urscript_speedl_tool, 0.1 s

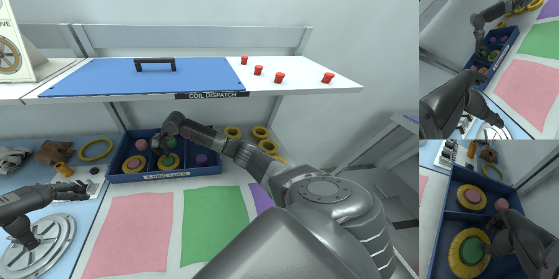R -216 535 429, 5 100 -7, -92 8 39, 33, tips 15 22 124, 21 71 125, 4 71 125, -12 71 122, -28 73 109. L -358 388 105, 0 100 0, -39 0 -92, 96, tips 15 12 123, 21 -106 124, 4 -106 125, -13 -107 122, -28 -104 102. Base. Head -35 44. Camera 591, 2 71 70, 100 -2 0

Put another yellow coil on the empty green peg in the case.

speedl(in_tool([0.001, -0.004, -0.055, 0.00, 0.00, 0.00]), a=5) # right
rq_move(166) # right
set_thumb([0.000, 0.000, 0.000]) # right
set_index([0.000, 0.000, 0.000]) # right
set_middle([0.008, 0.015, 0.000]) # right
set_ring([0.000, 0.009, 0.000]) # right
set_little([-0.001, 0.012, 0.001]) # right
speedl(in_tool([0.000, 0.000, 0.000, 0.00, 0.00, 0.00]), a=5) # left
rq_move(0) # left
set_thumb([0.000, 0.000, 0.000]) # left
set_index([0.000, 0.000, 0.000]) # left
set_middle([0.000, 0.000, 0.000]) # left
set_ring([0.000, 0.000, 0.000]) # left
set_little([0.000, 0.000, 0.000]) # left
set_base([0.000, 0.000, 0.00])
set_head([0.00, 0.00])
